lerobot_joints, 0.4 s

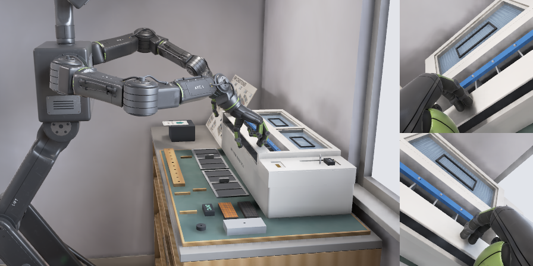R joints 83 52 -85 92 57 -61 49, 600 -268 190, 5 0 -100, 100 -1 5, 47, tips 15 15 124, 23 77 125, 6 78 125, -10 41 66, -21 39 59. L joints 104 35 -116 91 62 -52 71, 606 162 191, 5 0 -100, -100 1 -5, 47, tips 15 -15 124, 24 -78 125, 6 -77 125, -10 -40 66, -21 -39 59. Torso joints 450. Base. Camera 197 -1763 639, 15 95 -26, 99 -16 1
{"right_j1.pos": 83.0, "right_j2.pos": 51.8, "right_j3.pos": -85.3, "right_j4.pos": 92.3, "right_j5.pos": 56.7, "right_j6.pos": -60.6, "right_j7.pos": 49.0, "right_grip.pos": 49, "right_thumb_x.pos": 14.8, "right_thumb_y.pos": 15.3, "right_thumb_z.pos": 124.3, "right_index_x.pos": 23.3, "right_index_y.pos": 77.3, "right_index_z.pos": 125.0, "right_middle_x.pos": 6.3, "right_middle_y.pos": 77.7, "right_middle_z.pos": 124.7, "right_ring_x.pos": -9.6, "right_ring_y.pos": 40.6, "right_ring_z.pos": 65.6, "right_little_x.pos": -21.4, "right_little_y.pos": 38.9, "right_little_z.pos": 59.4, "left_j1.pos": 103.8, "left_j2.pos": 35.3, "left_j3.pos": -115.7, "left_j4.pos": 91.4, "left_j5.pos": 62.0, "left_j6.pos": -52.0, "left_j7.pos": 70.6, "left_grip.pos": 49, "left_thumb_x.pos": 15.4, "left_thumb_y.pos": -15.4, "left_thumb_z.pos": 124.1, "left_index_x.pos": 23.5, "left_index_y.pos": -77.8, "left_index_z.pos": 125.3, "left_middle_x.pos": 6.1, "left_middle_y.pos": -77.4, "left_middle_z.pos": 124.8, "left_ring_x.pos": -9.9, "left_ring_y.pos": -40.1, "left_ring_z.pos": 65.8, "left_little_x.pos": -21.5, "left_little_y.pos": -39.2, "left_little_z.pos": 59.5, "t1.pos": 449.9, "forward.pos": 0.0, "left.pos": 0.0, "turn_left.pos": 0.0}

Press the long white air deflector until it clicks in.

{"right_j1.pos": 84.2, "right_j2.pos": 49.5, "right_j3.pos": -84.7, "right_j4.pos": 88.3, "right_j5.pos": 59.4, "right_j6.pos": -61.7, "right_j7.pos": 45.7, "right_grip.pos": 52, "right_thumb_x.pos": 14.6, "right_thumb_y.pos": 15.5, "right_thumb_z.pos": 124.3, "right_index_x.pos": 24.3, "right_index_y.pos": 80.3, "right_index_z.pos": 125.9, "right_middle_x.pos": 6.2, "right_middle_y.pos": 80.3, "right_middle_z.pos": 126.0, "right_ring_x.pos": -9.6, "right_ring_y.pos": 40.6, "right_ring_z.pos": 65.7, "right_little_x.pos": -21.1, "right_little_y.pos": 39.0, "right_little_z.pos": 59.0, "left_j1.pos": 104.7, "left_j2.pos": 33.5, "left_j3.pos": -115.9, "left_j4.pos": 87.5, "left_j5.pos": 66.5, "left_j6.pos": -51.7, "left_j7.pos": 66.5, "left_grip.pos": 51, "left_thumb_x.pos": 15.6, "left_thumb_y.pos": -14.8, "left_thumb_z.pos": 124.1, "left_index_x.pos": 24.0, "left_index_y.pos": -78.7, "left_index_z.pos": 125.1, "left_middle_x.pos": 6.1, "left_middle_y.pos": -80.4, "left_middle_z.pos": 125.8, "left_ring_x.pos": -9.9, "left_ring_y.pos": -40.1, "left_ring_z.pos": 65.8, "left_little_x.pos": -21.7, "left_little_y.pos": -39.4, "left_little_z.pos": 59.1, "t1.pos": 449.4, "forward.pos": 0.0, "left.pos": 0.1, "turn_left.pos": 0.0}
